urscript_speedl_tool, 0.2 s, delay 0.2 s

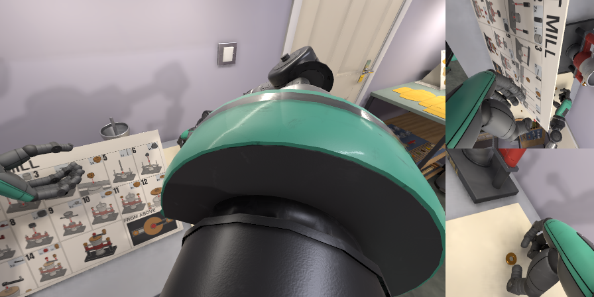R -112 536 635, 1 100 0, -85 1 52, 19, tips 17 23 106, 17 70 108, 6 43 75, -10 40 66, -21 39 60. L -301 281 303, 53 17 83, 4 -98 18, 30, tips 15 -24 124, 21 -69 126, 4 -69 125, -12 -70 122, -28 -72 109. Base. Head -73 38. Camera 564, 3 62 78, 100 -4 0

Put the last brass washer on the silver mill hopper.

speedl(in_tool([0.000, 0.001, 0.023, -0.03, 0.02, 0.04]), a=5) # right
rq_move(205) # right
set_thumb([0.000, 0.000, 0.000]) # right
set_index([0.000, 0.000, 0.000]) # right
set_middle([0.000, 0.000, 0.000]) # right
set_ring([0.000, 0.000, 0.000]) # right
set_little([0.000, 0.000, 0.000]) # right
speedl(in_tool([0.000, 0.000, 0.000, 0.00, 0.00, 0.00]), a=5) # left
rq_move(176) # left
set_thumb([0.000, 0.000, 0.000]) # left
set_index([0.000, 0.000, 0.000]) # left
set_middle([0.000, 0.000, 0.000]) # left
set_ring([0.000, 0.000, 0.000]) # left
set_little([0.000, 0.000, 0.000]) # left
set_base([0.000, 0.000, 0.00])
set_head([0.00, 0.00])
